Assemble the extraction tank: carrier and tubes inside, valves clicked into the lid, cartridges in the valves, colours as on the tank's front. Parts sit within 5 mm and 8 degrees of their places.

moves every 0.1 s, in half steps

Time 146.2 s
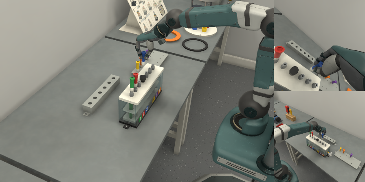C539 R513675528495600504413494548005t516535624i524554625m507557626e618608473

R476490395499476499500
R479506403499478499500
R485522433497486500500
R491530462499492501500
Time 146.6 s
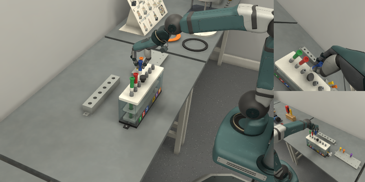C539 R509675511495600503407495535005t516535624i524554625m507557626e621607471

R495524485t499517494i498494498m499489495
Rt498514495i499495498m499491495
hold
Rm499490496
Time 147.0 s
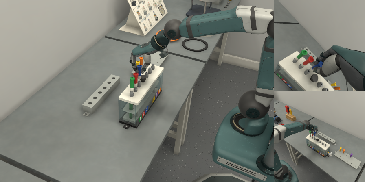C539 R509679508495600502406494534006t516535624i525554625m507558626e621607471

R499500499m499490496
R500504497504494498500
R500510497507490498500
R500512497
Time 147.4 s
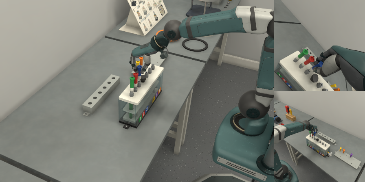C539 R509680508495600505405494530006t516535624i525554625m506558626e620607471

R500512500
R500514500
R500514500
R500512500
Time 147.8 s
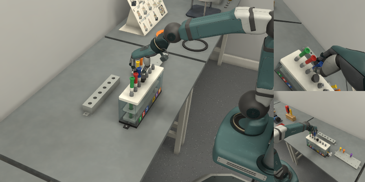C539 R508682508495600505405494529005t516535624i525554625m506558626e620607471

R500514500t499516495m499489495
R500516500t500518494i498494498m499488494
R500516500t500520493i497493497m500487494
R500516500t500519493m500487494
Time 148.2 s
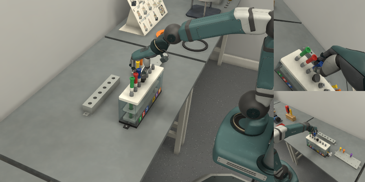C539 R508683508495600505405494529005t516536624i524554625m506558626e620607472

R500520500i498492497
R500524500m499488494
R500526500
R501524501t502520493i497491497m500488495
